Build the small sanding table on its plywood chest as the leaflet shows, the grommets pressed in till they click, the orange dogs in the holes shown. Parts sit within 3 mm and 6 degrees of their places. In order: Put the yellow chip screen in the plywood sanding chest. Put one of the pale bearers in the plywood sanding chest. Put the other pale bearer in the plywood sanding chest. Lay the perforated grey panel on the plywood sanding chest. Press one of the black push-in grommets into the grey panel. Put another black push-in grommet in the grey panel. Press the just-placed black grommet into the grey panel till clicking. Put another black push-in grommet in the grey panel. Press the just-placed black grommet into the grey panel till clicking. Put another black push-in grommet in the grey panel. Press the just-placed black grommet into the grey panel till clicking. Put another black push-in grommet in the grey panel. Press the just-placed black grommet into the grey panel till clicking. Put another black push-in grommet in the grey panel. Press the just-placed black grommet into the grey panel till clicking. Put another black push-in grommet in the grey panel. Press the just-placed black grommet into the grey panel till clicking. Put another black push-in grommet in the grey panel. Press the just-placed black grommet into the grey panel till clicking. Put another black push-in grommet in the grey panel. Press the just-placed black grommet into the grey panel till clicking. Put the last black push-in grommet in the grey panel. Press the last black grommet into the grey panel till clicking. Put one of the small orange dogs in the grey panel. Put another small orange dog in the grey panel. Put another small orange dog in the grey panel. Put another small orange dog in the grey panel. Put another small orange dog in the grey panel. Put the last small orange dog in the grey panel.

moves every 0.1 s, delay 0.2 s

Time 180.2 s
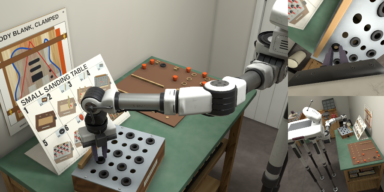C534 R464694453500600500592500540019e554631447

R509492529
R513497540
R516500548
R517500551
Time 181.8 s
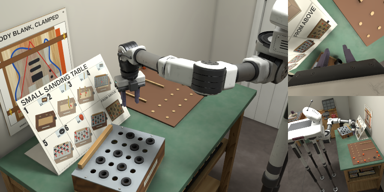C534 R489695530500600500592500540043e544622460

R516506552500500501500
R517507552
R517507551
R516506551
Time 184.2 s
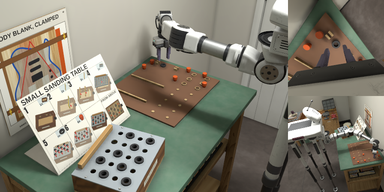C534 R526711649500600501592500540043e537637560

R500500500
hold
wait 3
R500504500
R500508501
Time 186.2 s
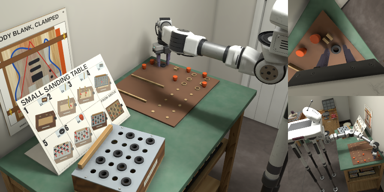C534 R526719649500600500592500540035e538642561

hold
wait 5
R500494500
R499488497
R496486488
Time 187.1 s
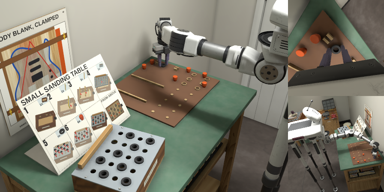C534 R526719649500600500592500540031e537641561

R493488476
R488490463
R485491453
R484491449
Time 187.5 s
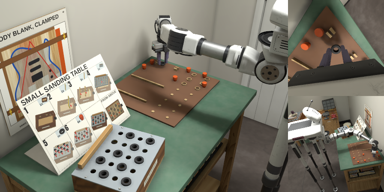C534 R523713639499600501592500540031e532637551

R484491448
R484492448
R483492447
R483491447
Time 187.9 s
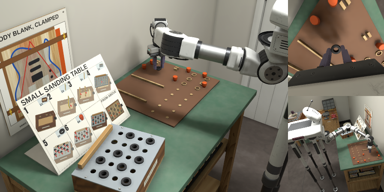C534 R517710620500600501592500540031e526631529

R484491448499500500500
R484492448
R484492448
R483491448
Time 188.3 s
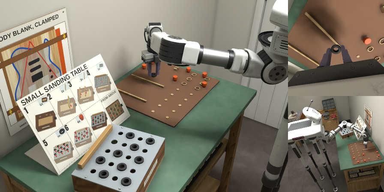C534 R510706595500600500592500540031e525627508

R483491448
R484492448
R484492448
R484492448
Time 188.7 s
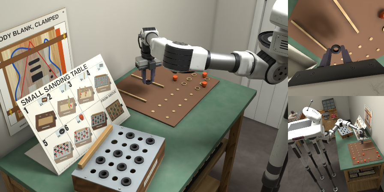C534 R503702572500600501592500540031e530623488

R484492448
R484491448
R484491448
R484492447
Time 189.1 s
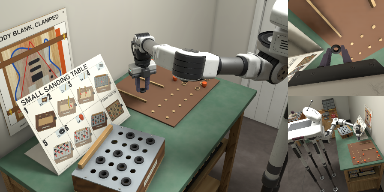C534 R497699553500600501592500540031e537621471

R484492448
R484491448
R484491448
R484492448
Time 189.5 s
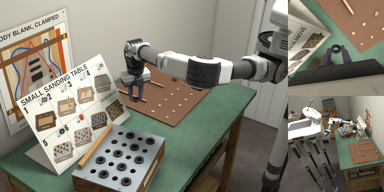C534 R490695530500600501592500540031e546620458

R484492448
R484492448
R484492448
R484494448
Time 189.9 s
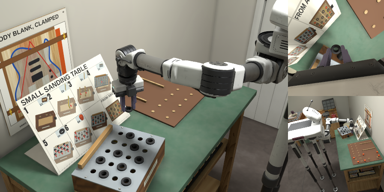C534 R483692508500600501592500540031e554620450

R484497449
R485502452
R487507458
R491512472
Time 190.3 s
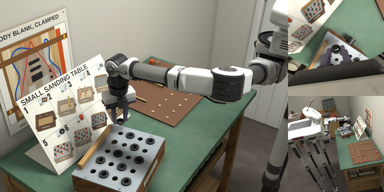C534 R476690486500600501592500540031e558622446

R495516485
R498513494
R500508499
hold
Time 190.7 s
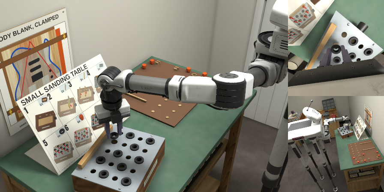C534 R473695475500600500592500540031e558626444

hold
R500500500
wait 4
R500502501
R500504501
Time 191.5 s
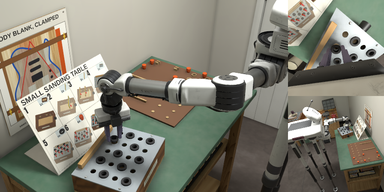C534 R473696475499600500592500540031e558626444

R500506501
R500506500
R500505500
R500504500
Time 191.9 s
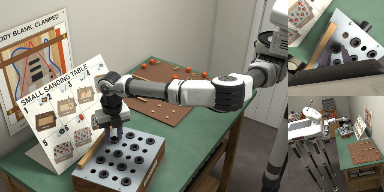C534 R473698475499600500592500540031e558627444

R500503500
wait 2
R500501500500500500510
R500501500500500500506
hold
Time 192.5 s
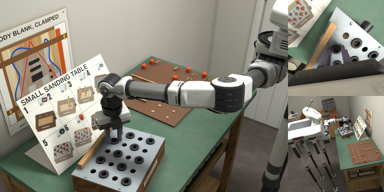C534 R473699475499600500592500540031e558627444

hold
R500498500
R500495500
R500494500500500500482
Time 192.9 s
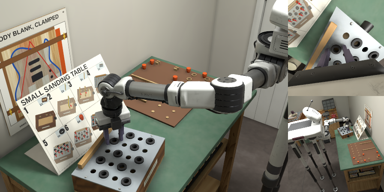C534 R473699475499600500592500540037e558627444

hold
hold
hold
R500502500
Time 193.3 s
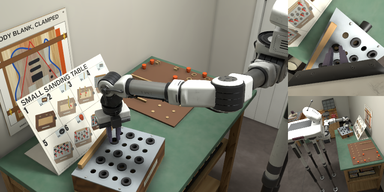C534 R473698475499600500592500540019e558627444

R500506500
R500509500
R500512500
R500514500
R500514500
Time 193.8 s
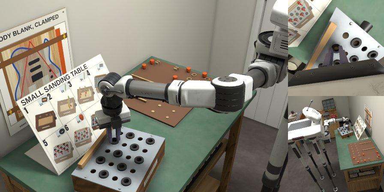C534 R473699475499600500592501540019e558627444

R500509501
R500501501
R500497501
hold
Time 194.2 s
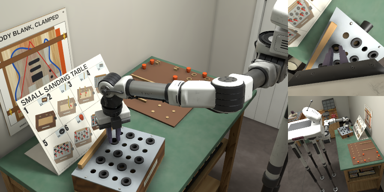C534 R473699475500600500592500540019e558627444

hold
R500499499
hold
hold
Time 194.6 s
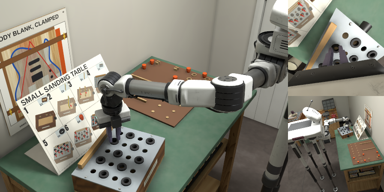C534 R473698476500600500592500540019e558627444

R500493500
R501487502500500500514
R504484507
R508486515
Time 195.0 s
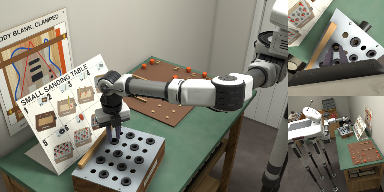C534 R474694476499600500592501540019e558625444

R513491529
R519497540
R523502547
R524504549
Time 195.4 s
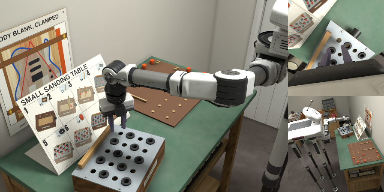C534 R479691487499600500592501540033e559621445

R524505550
R524506550
R524507550e487501512
R524508550
